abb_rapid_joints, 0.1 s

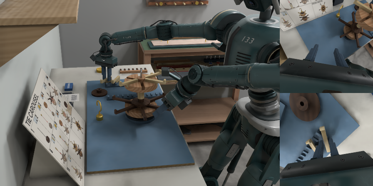R joints 75 51 -81 39 -93 80 -58, 541 -536 47, 1 2 -100, 72 -69 0, 20. L joints 120 52 -126 127 -103 36 33, 446 113 196, 43 -47 -78, -74 -67 -1, 52. Torso joints 445. Base. Camera 759 1068 756, -22 -87 -44, -97 24 1
T_ROB_R: MoveAbsJ [74.6,50.9,-81.2,39.0,-92.5,80.1,-58.5], vmax, fine, tool0;
T_ROB_R: g_MoveTo 19.9;
T_ROB_L: MoveAbsJ [120.4,52.5,-125.5,127.0,-103.1,35.6,33.0], vmax, fine, tool0;
T_ROB_L: g_MoveTo 52.4;
Set_torso [444.5];
Set_base [0.0,0.0,0.0];

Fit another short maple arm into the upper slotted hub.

T_ROB_R: MoveAbsJ [74.5,51.5,-81.2,40.2,-92.7,79.6,-57.8], vmax, fine, tool0;
T_ROB_R: g_MoveTo 0.0;
Set_base [0.1,0.0,0.0];
